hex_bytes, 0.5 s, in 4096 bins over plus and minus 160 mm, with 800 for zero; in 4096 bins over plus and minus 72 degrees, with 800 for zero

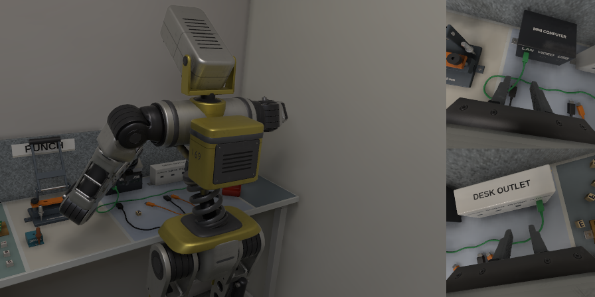R -89 618 1545, -25 90 35, 81 0 58, 34. L -341 612 1329, -31 83 46, 82 0 57, 41. Base. Camera 707, 3 32 95, 100 -8 0

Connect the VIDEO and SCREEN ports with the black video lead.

54D35E70C80D8367F99F94C078F6CF7F177B8189F9800800800
